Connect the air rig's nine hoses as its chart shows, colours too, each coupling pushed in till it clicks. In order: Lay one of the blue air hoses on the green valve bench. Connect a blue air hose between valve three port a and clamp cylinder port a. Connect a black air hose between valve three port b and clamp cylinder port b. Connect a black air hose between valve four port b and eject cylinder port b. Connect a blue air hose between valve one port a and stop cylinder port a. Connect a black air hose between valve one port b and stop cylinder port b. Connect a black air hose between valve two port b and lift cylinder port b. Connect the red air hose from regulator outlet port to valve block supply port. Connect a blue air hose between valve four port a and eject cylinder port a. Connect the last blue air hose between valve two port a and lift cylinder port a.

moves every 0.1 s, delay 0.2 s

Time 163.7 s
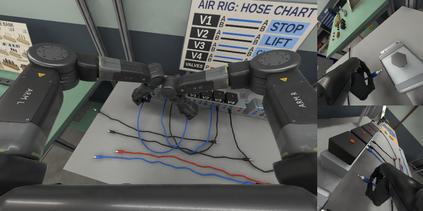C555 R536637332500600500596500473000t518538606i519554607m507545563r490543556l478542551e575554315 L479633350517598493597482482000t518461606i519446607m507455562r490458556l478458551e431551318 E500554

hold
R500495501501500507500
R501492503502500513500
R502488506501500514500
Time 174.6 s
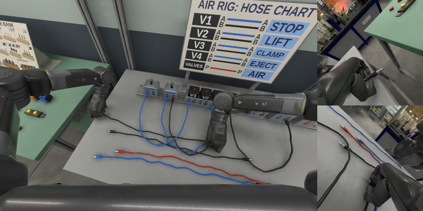C555 R561642297500600500485500401010t518529607i518565608m506543574r490540566l478540560e618558286 L419642339500600500547500588010t518470606i518435608m506457574r490460566l479461559e397557305 E500554

L500501499500500500500
hold
R500500500500500500500
hold
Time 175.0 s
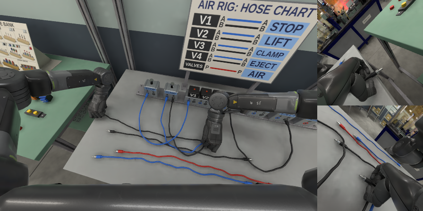C555 R559642297500600500485500401010t518529606i518564607m506543574r490540566l478540560e616559288 L419642339500600500547500588009t518470606i518436607m506457574r490460566l479461559e397557305 E500554

Ri500500501
R498500499
R497498500 Li499500501
R496499500t498501500
R497500500
R499501499
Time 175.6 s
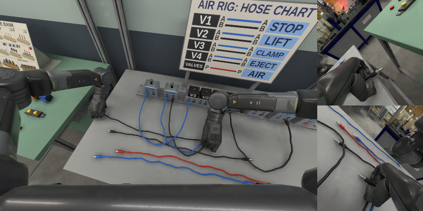C555 R558642297500600500485500401010t518529607i518564608m506543574r490540566l478540560e616559289 L419642339499600500547500588009t518470606i518436607m506457574r490460566l479461559e397557305 E500554

R500501499t499501499
hold
Rt500501499 Li499499502
hold
Rt501503500i500498500 Lt500497500i500502501
Rt500505500i500495500 Lt500495500i501505500
hold
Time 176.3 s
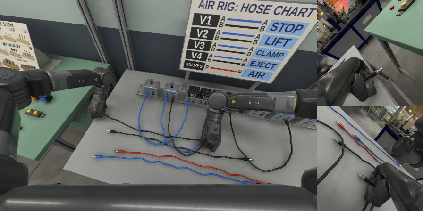C555 R558642297500600500485500401008t517530606i518564608m506543574r490540566l478540560e616559289 L419642339499600500547500588009t518470606i518436608m506457574r490460566l479461559e397557305 E500554

Rt500503500i501496500 Li501505500
Ri501496500 Li500504501
Rt500501500i500496500 Lt500499500i500504501
Rt500502500i500496501 Lt500498500i500504501
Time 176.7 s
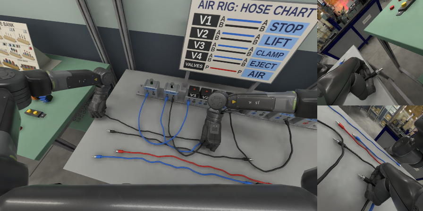C555 R558642297500600499485500401001t518535606i519559607m506543574r490540566l478540560e616559289 L419642339500600500547500588001t518465606i519442607m506456574r490460566l479461559e397558305 E500554

Rt500503500i500496501 Lt500497500i500504500
Rt500499500i500501501 Lt500501500i500500501
Rt501508496i502492496m500500499r500500499l501500499 Lt501492495i502508495m500500499r500500499l500500499
Rt502517489i504484489m500500497r500500497l501500497 Lt502483489i503516489m500500497r500500497l500500497
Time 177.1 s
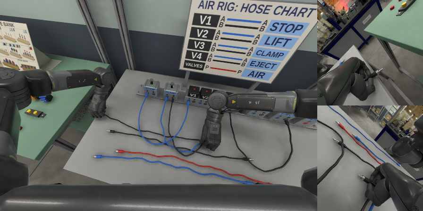C555 R558642297500600499485499401000t518535607i519556608m506543574r490540566l478540560e616559289 L419642339499600500547500588000t518464607i519444608m506457574r490460566l479461559e397557306 E500554

Rt503523484i505479484 Lt503477484i504521484
R500499500i504480485m500500497r500500497 L500499500t503478486i504520486m500500497r500500497
R500493499m500500497r500500497l500500498 L500493500m500500497r500500497l501499498
R500486499i504481486m500500497l501500498 L500486499m500500497l501499498
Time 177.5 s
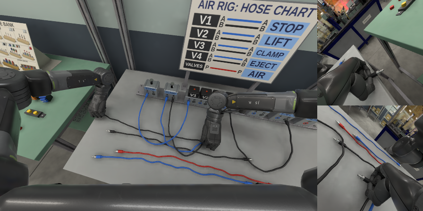C555 R558643297500600499485500401000t519538605i519554606m506543571r490540563l479540557e616559289 L419643339500600500547500588000t518462605i520446606m506456571r490460563l479461557e397558305 E500554

R499477499t502522486m500500497r500500497l501501498 L500476499t503478485i505520485m500500497r500500497l501499498
R499471499t502518489i504483489m500500497r500500497l500501498 L500471498m500500497r500500497l500500498
R499469499t501515492i503486492m500500497l500500498 L501469499
R499471499t501510495i502489495m500500497r500501497l500500498e502486498 L501472499m500500497r500499497l500500498
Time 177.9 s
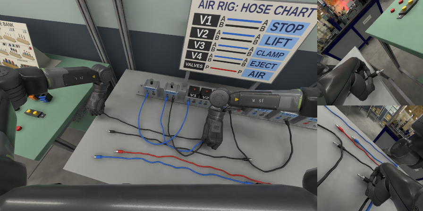C555 R558635297500600500485500401000t518538605i519554607m506544567r490540560l479540554e617556287 L419635339500600501547499588000t518462605i519446607m506456567r490460560l479460554e395554304 E500554

R499481499t501513493i503487493m500500497l500501498 L501481499
Rt501516490i503485490m500501498l500501498
Rt502519488i504483488r499501499 Li505521485m500499498r499499499l500499499
Rt502521486i504481486m500501499r499502499l500501499
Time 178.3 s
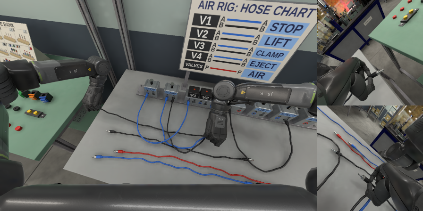C555 R558628297500600500485500401000t518537606i519554608m506544563r490541557l479541552e618552287 L420628339500600501547500588000t518462605i519446607m506456564r490459557l479460552e394550304 E500554

Rt503523484i505479484 L500499499
R499495493499500498500t503524483i505479483 L499495492501499501500t503477484i505521484r500499499l500499499
R498489483497501493500r500501500 L497487479504497502500
R495483470495500489500i505479483 L494481463507496504500
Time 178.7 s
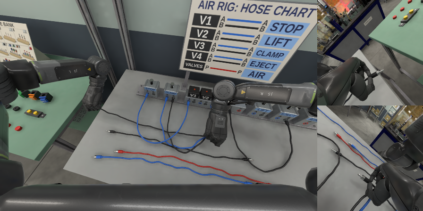C555 R558628296501600499485499401000t518538606i519553608m506545562r490542556l478542551e618552286 L420628338499600501547500588000t518462606i519447607m506455563r490458557l478459551e393550303 E500554

R493481459493499487500 L493479451508496505500
R491482453493496487500 L493481444507499505500
R491485451494494488500e485495517 L496485441507502505500e474490467
R492489462497490490500 L504489451506507505500
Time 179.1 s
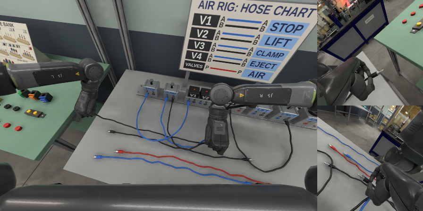C555 R556621283516598492486494401000t518538606i519554608m506545562r490543556l478542551e616551290 L417621322493599510544493590000t518462606i519447607m506455563r490458556l478458551e381546292 E500554

R493492481501486492500 L516492469506511504500
R495494503505482495500 L526494491505515503500
R497496520507481498500 L532497509504517502500
R499498531508481500500 L535498520503517502500
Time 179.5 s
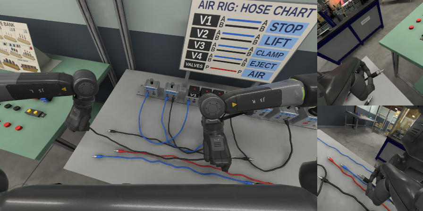C555 R553617276529596499506497400000t518538606i519554608m506545562r490543556l478542551e607548299 L423617311490597522558488581000t518462606i519447607m506455563r490458556l478458551e379543290 E500554

R499499537509482502500 L536498527503517501500
R500499539510481503500 L537499530503517500500
R500498539510481504500 L536499530502517500500
R499499538509481505500 L536500529502517500500
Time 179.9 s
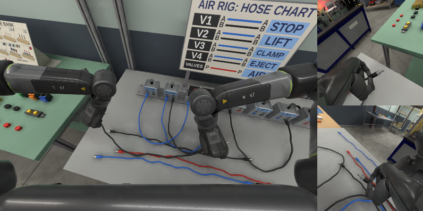C555 R553617288526595514527507404000t518538606i519554608m506545562r490543556l478542551e601545303 L435617319494596526573486567000t518462606i519447607m506455563r490458556l478458551e391542301 E500554

R498499537507481506500 L536500528501518499500e533495521
R497500535505480506500e498492500 L535501525501518499500e533497519
R497501533505480506500 L535500523500519499500
R496501530504480505500 L534501520499519500500
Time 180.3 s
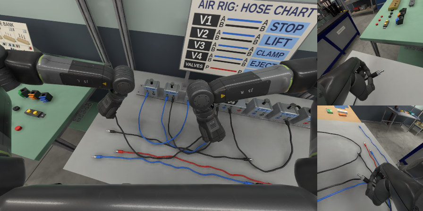C555 R552617303514595528550518415000t518538606i519554608m506545562r490543556l478542551e601543303 L449617330501596528586485548000t518462606i519447607m506455563r490458556l478458551e404541309 E500554

R495502527502480505500 L533502517498519500500
R494502524500479505500 L533503514497520501500
R493503521498479505500 L532503511496520501500
R492504519497480504500 L531504509495520502500
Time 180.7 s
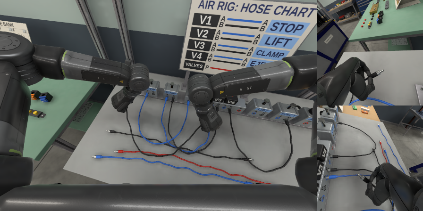C555 R550618315498595533569525432000t518538606i519554608m506545562r490543556l478542551e600542303 L463618337507597524596487525000t518462606i519447607m506455563r490458556l478458551e416542314 E500554

R492506518496480504500 L530505508494519502500
R492508517495480504500 L529508508494518503500
R492510518494480504500 L528510509493517503500
R492514520493481504500 L527514511492516503500
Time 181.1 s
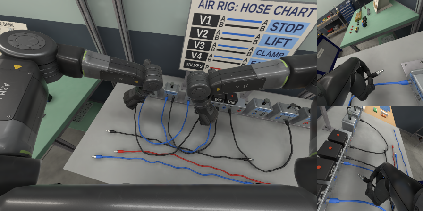C555 R546621323483596523585526454000t518538606i519554608m506545562r490543556l478542551e600543303 L476621341508599513600492498000t518462606i519447607m506455563r490458556l478458551e427543318 E500554

R493519522491482503500 L526518513491514503500
R494522521490484503500 L522521514491511502500
R496522519491487503500 L516522513492507502500
R497517513494492502500 L509517510494504501500
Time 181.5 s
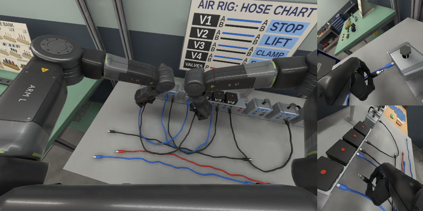C555 R543628330476597509592526470000t518539606i519554608m506545562r490543556l478542551e596547306 L485628345506600501598494482000t518462606i519446607m506455563r490458556l478458551e439548319 E500554

R498509506497496501500
L501501500
hold
L499499499501500500500
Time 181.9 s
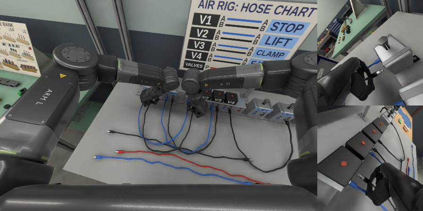C555 R543633333473596501593526476000t518539606i519554608m506545562r490543556l478542551e594550307 L488632347505600495598494479000t518462606i519446607m506455563r490458556l478458551e443552319 E500554

hold
hold
R500499503497501501500 L500500503502497500500
R500500506495502501500 L501501506504495500500
R501500508496502501500 L502501507504496500500
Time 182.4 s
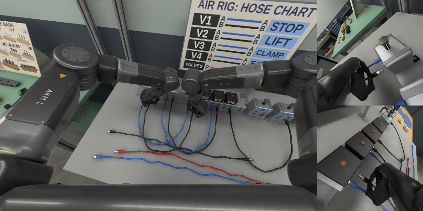C555 R543633333473596500593526475000t518538606i519554608m506545562r490543556l478542551e594550307 L488633348505600496598495480000t518462606i519446607m506455563r490458556l478458551e444552319 E500554

R501500507 L502500507
R501499507 L501499507
R501498507 L501499507
R501498507 L501499507
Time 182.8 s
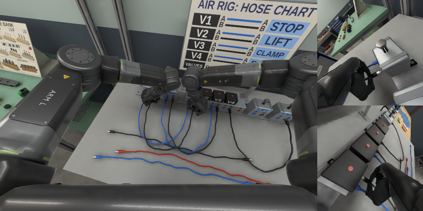C555 R543633336472596497592526472000t518538606i519554608m506545562r490543556l478542551e593551307 L489633351505600500599495483000t518462606i519446607m506455563r490458556l478458551e446553319 E500554

R501498507500500500500 L501498507
R501498506 L500498506
R501499505
hold
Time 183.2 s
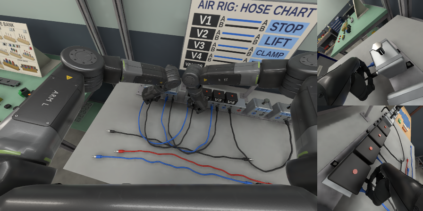C555 R544633339472596496593526472000t518539606i519554608m506545562r490543556l478542551e593551309 L489633353505600500599495483000t518462606i519446607m506455563r490458556l478458551e448553320 E500554

hold
hold
R501498506 L501498506
R502498509 L503499510
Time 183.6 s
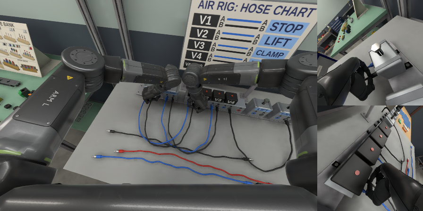C555 R544633339472596497593526472000t518539606i519554608m506545562r490543556l478542551e593551308 L489633354505600500598495483000t518462606i519446607m506455563r490458556l478458551e447553319 E500554

R503498512e496496502 L503499512
R504499513 L503498513e504504499
R504499513 L502498513
R503500513i506477482 L502500513
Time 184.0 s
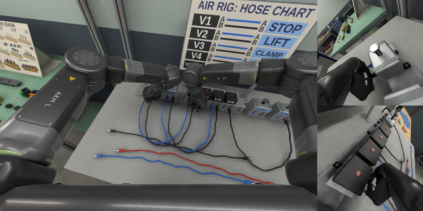C554 R545633342472596496593526472000t517539606i519554608m506545562r490543556l478542551e592550310 L490633356505600500599495483000t516462606i519446608m506455563r490458556l478458551e450555321 E500554

hold
L503499512
hold
L502498508
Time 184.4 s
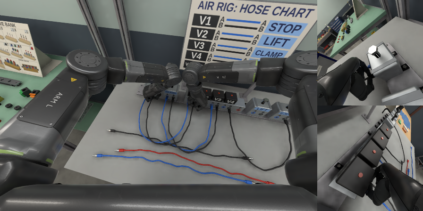C554 R545633342472596496593526472000t517539607i519554609m506545562r490543556l478542551e592550310 L490633357505600499599495484000t516462606i519446608m506455563r490458556l478458551e450555320 E500554

Lt505477483i505523482r500499500
R502499507 L502498506
R500500503 L501499503
R499500500 L500499500
R498500497 L499499497
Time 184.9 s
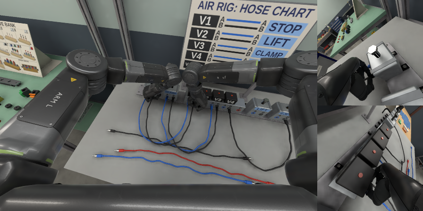C555 R545633342472596497593526472000t517539607i519554609m506545562r490543556l478542551e592550310 L490633357505600500599495484000t516461606i519446608m506455563r490457556l478458551e449555320 E500554

R498500496 L499499496
R498500496
L500499497
hold
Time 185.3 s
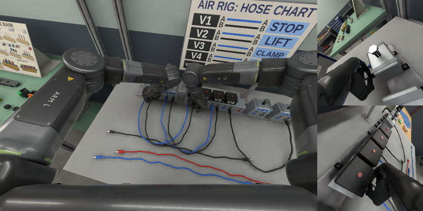C555 R544633340472596497592526472000t517539606i519554609m506545562r490543556l478542551e592550308 L489633354505600500599495484000t517462606i519446608m506455563r490457556l478458551e447554319 E500554

hold
Rt503521485i505480484m500500501l500500501 Lt504479485i504520485m500500501l500500501
Rt502511493i503491492m500500504r500498503l501498502 Lt503490495i502509493m500501505r500502503l501502502
Rt501497499i500505498m500499509r500499505l501499504 Lt501503500i499495499m500501509r500501505l501503504
Rt500491501i499510499m500499506r500498506l501498504 Lt501509500i499489500m500501509r500502506l501502508
Rt500489503i499511500l500499503 Lt501510500i499489500
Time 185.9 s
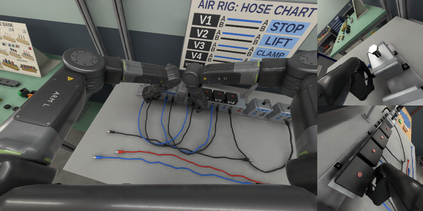C555 R544633339472596497592526472000t518538606i519555608m506544566r490541559l479541553e592550307 L489633354505600500599495484000t517462607i519445607m506457567r490459559l479460553e447554318 E500554

Rt499491502i499508501m500500502r500500502 Li499491501r500500502l500500504
Rt500497499i500502500m500500502r500500502l500500502 Lt500502500m500500502r500500502
Rt500501498i500499500m500500504r500500502 Li499496501r500500502l500500501
R499496499r500500502 L497494499
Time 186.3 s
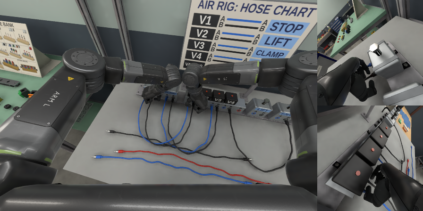C555 R544633339472596497592526472012t518528607i518566608m506544571r490541563l478540556e592550308 L490633354505600500598495483011t518472606i518436607m506457573r490459563l479461559e447554319 E500554

R499490498t500501500r500500502l500500502 L497485497500499499500r500500502
R499484496500501500500m500500501 L493475491500497498500
R499481493500503500500 L488468481500494495500i500501500
R499479489500505500500 L476471474500489495500i500503500
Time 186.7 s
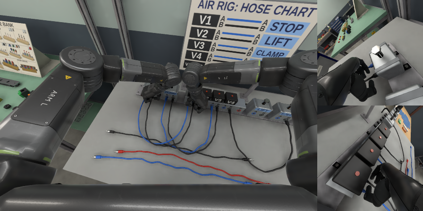C555 R544631339472596497592526472009t518530606i518564608m506543574r490541565l478540559e593549307 L489629353506600500599494485011t518471606i517433608m506457574r490459565l479461560e445552319 E500554

R498478485500506500500l501499501 L461481472500484497500
R495480482500508499500 L449492472499481499500e453483493
R489486480500510498500 L444497474499480500500e452485490
R484492480500512498500r500500501 L442499475499479500500e451489487
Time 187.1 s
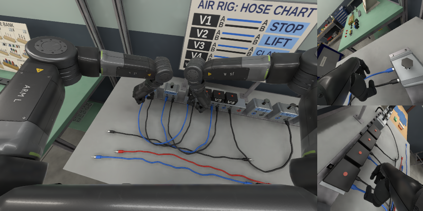C555 R543623334472596499590526465009t518530607i518564608m506543574r490541565l479539560e596545306 L476621343510599502599490503010t518471606i517435608m506457574r490459566l479461560e429545318 E500554

R481496480500513497500 L442501475499479501500
R480498482499513497500 L442501476499480501500
R478499482499513497500 L442501476499480501500
R478500483499513497500 L442501476499480501500
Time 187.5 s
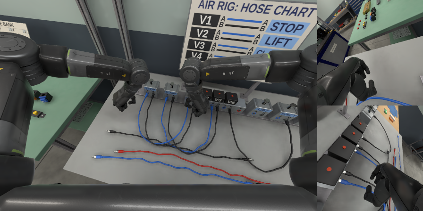C555 R537621327476597504584523450009t518530607i518564608m506543574r490541566l479539560e592545308 L455621335509600504595490529010t518471606i517435608m506457574r490459566l479461560e410542312 E500554

R477500483499513497500 L443501477499480501500
R477501483499513497500 L443502477499480502500
R477501484499513497500e478502509 L443502478499480502500e458500466
R477502484499512497500 L444501478499480502500e463500464
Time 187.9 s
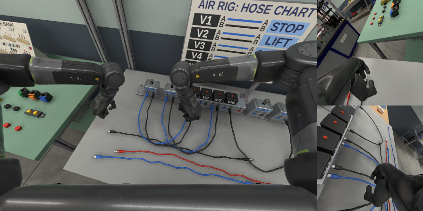C555 R529621321481598506574519436009t518530607i518564608m506543574r490541566l479539560e586546311 L432622326507600505584491554010t518471606i517435608m506457574r490459566l479461560e391543301 E500554

R477502485498512497500 L444501478498480501500e465501461
R476502484498513497500 L444501477498480501500
R476502485498513497500 L444502478499481501500
R476502484498513497500 L443502478499481502500
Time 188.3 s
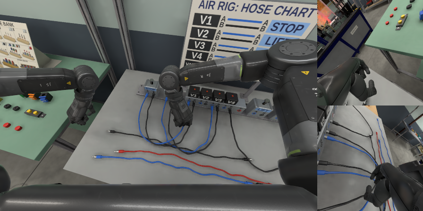C555 R520622316487599507563514424009t518530607i518564608m506543574r490541566l479539560e578547315 L410623318504600505567494574010t518471606i517435608m506457574r490459566l479461560e377543286 E500554

R477502485498512497500 L444502478498480502500
R477503485498513497500 L443502478498480501500
R477502485498513498500 L444501479499480501500
R476503485498513498500 L443501479499480501500
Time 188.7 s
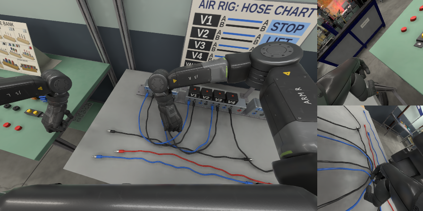C555 R510624310493600506550509414009t518530607i518564608m506543574r490541566l479539560e570550317 L388624310502600503545496589010t518471606i517435608m506457574r490459566l479461560e367546269 E500554

R476502485498512498500 L444502478498480501500
R476503485497512498500 L444502478498481501500
R476503485497513498500 L445502479498481501500
R477503486497513498500 L447501480499482501500
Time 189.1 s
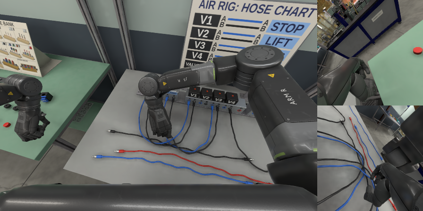C555 R501625305497600504535505406009t518530607i518564608m506543574r490541566l479539560e563553318 L366625303501600502520498598010t518471606i517435608m506457574r490459566l479461560e363549257 E500554

R477503486497512498500 L450502481499483501500
R482502489498509498500 L463501486499487501500
R490501493499505499500 L480500492
L495498498500498501500
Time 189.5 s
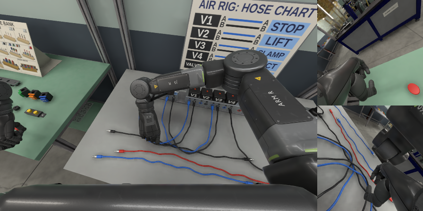C555 R492626300501600500520500402009t518530607i518564608m506543574r490541566l479539560e556556318 L347627296501600500498500600010t518471606i517435608m506457574r490459566l479461560e362550252 E500554

hold
R502499500500500501500 L502498500
hold
hold
